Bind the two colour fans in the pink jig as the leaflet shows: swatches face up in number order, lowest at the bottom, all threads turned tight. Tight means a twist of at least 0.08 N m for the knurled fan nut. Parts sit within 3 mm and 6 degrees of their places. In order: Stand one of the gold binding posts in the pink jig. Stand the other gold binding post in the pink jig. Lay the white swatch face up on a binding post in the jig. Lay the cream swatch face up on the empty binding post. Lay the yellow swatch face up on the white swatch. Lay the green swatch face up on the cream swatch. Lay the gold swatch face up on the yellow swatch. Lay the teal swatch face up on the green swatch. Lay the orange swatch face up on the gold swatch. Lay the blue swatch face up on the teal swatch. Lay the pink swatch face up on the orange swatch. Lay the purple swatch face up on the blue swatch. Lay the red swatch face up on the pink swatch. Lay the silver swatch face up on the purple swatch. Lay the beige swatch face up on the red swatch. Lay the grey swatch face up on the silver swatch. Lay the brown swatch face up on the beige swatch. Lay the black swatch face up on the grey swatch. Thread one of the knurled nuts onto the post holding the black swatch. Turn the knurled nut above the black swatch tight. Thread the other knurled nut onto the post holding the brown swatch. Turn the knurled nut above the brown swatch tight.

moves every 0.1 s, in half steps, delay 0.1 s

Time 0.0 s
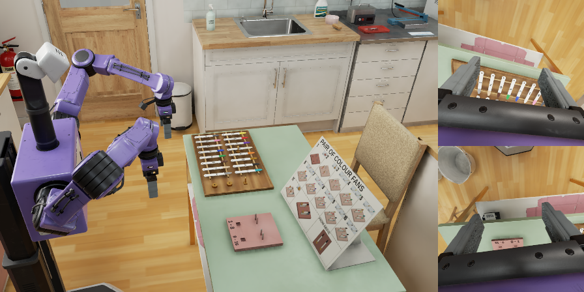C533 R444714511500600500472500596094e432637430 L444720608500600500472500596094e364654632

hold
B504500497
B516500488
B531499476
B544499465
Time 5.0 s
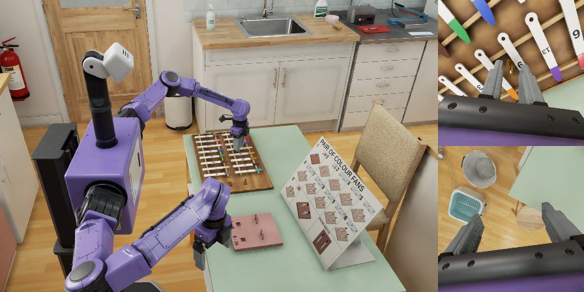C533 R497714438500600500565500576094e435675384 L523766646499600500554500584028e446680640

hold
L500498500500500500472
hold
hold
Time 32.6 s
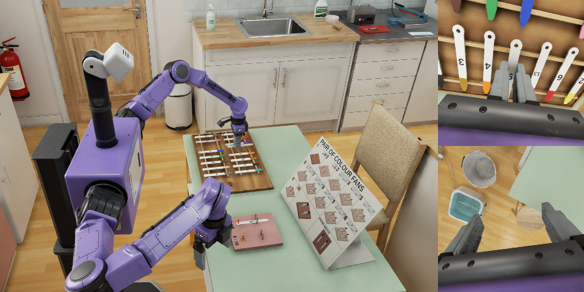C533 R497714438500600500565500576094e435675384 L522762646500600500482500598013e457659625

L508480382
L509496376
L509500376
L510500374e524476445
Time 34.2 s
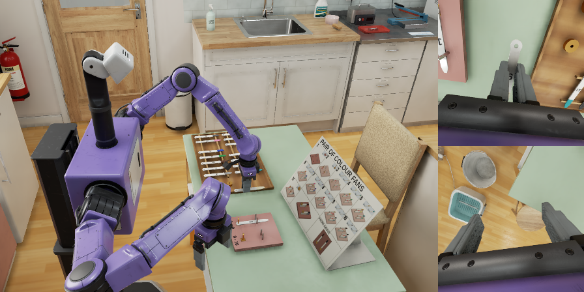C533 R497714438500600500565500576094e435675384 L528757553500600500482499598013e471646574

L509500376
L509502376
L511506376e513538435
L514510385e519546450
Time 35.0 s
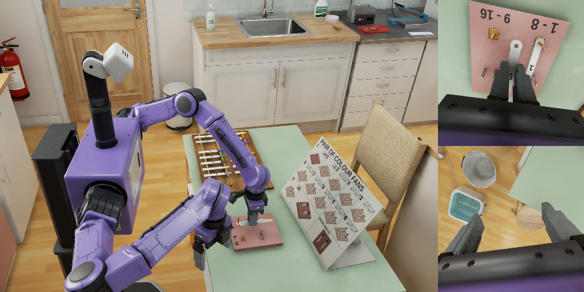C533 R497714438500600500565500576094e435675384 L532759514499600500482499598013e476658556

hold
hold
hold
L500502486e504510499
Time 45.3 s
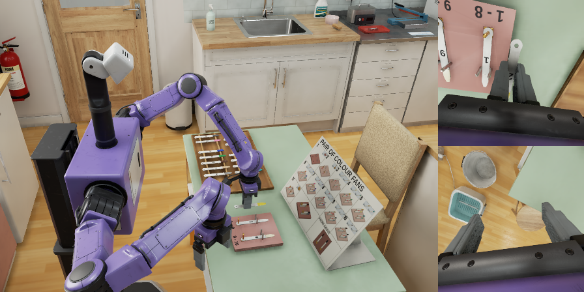C533 R497714438500600500565500576094e435675384 L528759533499600500482499598013e477654576

L507506473e505510481
Le501504494
L500500498
hold
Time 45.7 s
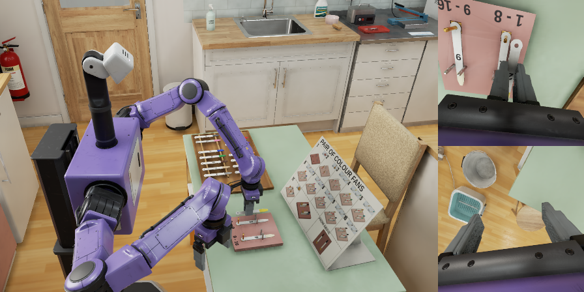C533 R497714438500600500565500576094e435675384 L529760530499600500482500598013e477655573

hold
L502500486
L504502474
L502506474
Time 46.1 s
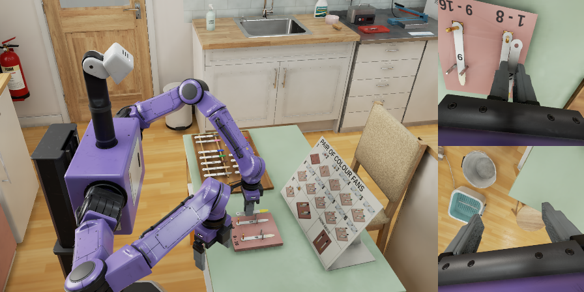C533 R497714438500600500565500576094e435675384 L529760528499600500482500598013e478656572

L500510486
L500514498
L500518502
L500522502
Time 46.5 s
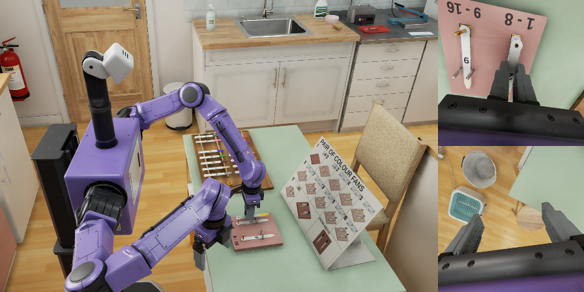C533 R497714438500600500565500576094e435675384 L529762526499600500482500598013e478657570

L500526500
L500528500
L500526500
L500518500500500498500
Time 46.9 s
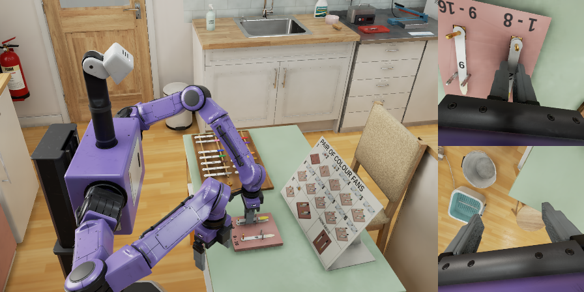C533 R497714438500600500565500576094e435675384 L529767526499600500482500598013e480660569

L500508500500500498515
L500502502
hold
hold
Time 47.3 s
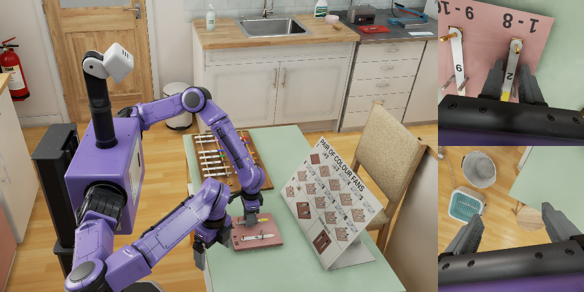C533 R497714438500600500565500576094e435675384 L529769526500600500482500598028e480661569

hold
hold
L500474502
L496450511e488470522
L485434538
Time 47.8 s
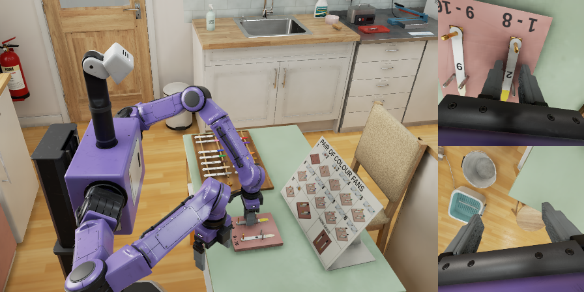C533 R498714438500600500565500576094e435675384 L529765527500600500482500598028e479658570

L472440570
L461460597
L456482610
L453498616e463470583
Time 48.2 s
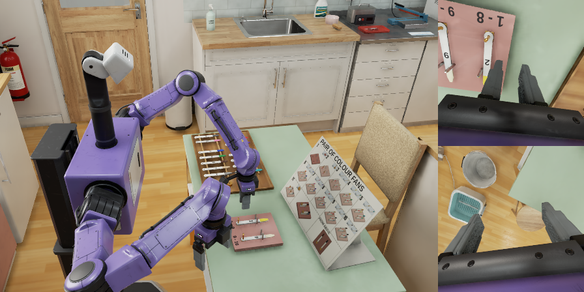C533 R497714438500600500565500576094e435675384 L524756539501600500482500598028e474650579

L455502618
L453504618
L453504620
L453504618e452488579
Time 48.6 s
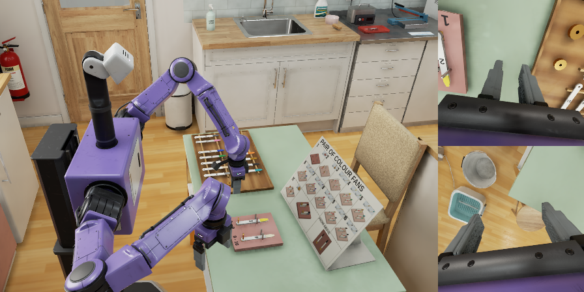C533 R497714438500600500565500576094e435675384 L516757561501600500482501598028e467644594

L453504618
L453504618
L453504620
L453504620e435504572
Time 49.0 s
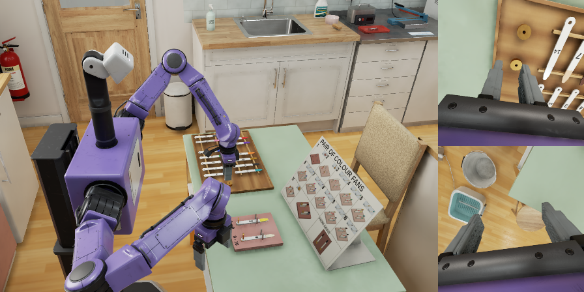C533 R497714438500600500565500576094e435675384 L508757582501600499482501598028e457642608

L453504618e433510570
L453506618e430512565
L453506620e429514557
L453504620e428514550
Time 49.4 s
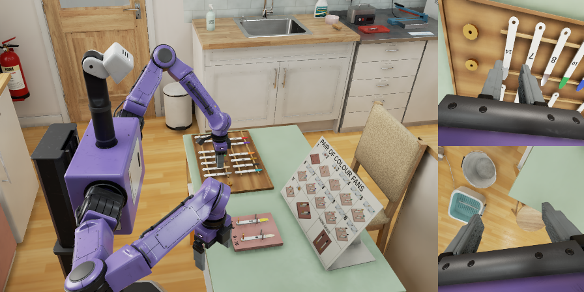C533 R497714438500600500565500576094e435675384 L500758604501600499482501598028e444644622

L453506618
L457514608e455508523
L463524595502500502500e483500505
L474532567e509498495
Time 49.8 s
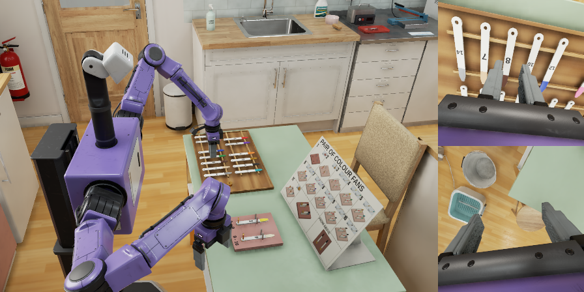C533 R497714438500600500565500576094e435675384 L491760626500600499482501598028e432646630

L487534538e519504497
L495524515e516506499
hold
hold
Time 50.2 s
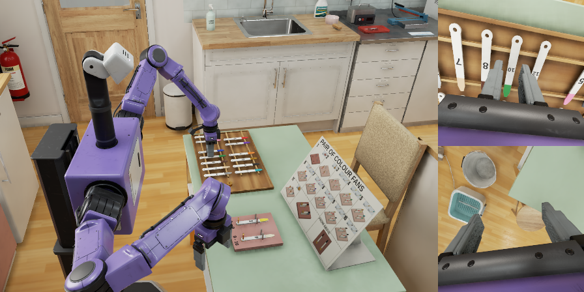C533 R497714438500600500565500576094e435675384 L490765631500600500482500598028e434647630

L498500500
hold
L500504500
L500516502
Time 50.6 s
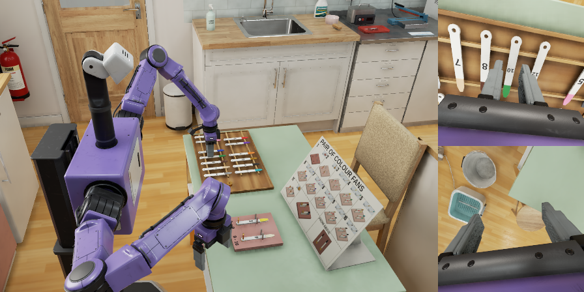C533 R497714438500600500565500576094e435675384 L490765631500600500482500598028e434647630

L498530502
L498528502
L498518500
hold
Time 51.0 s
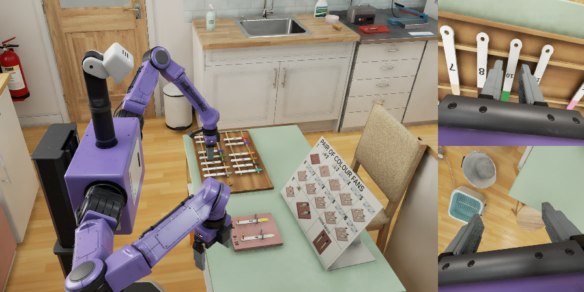C533 R497714438500600500565500576094e435675384 L489769632499600500482500598028e436649631

hold
L500498500
L500498500500500500472
hold
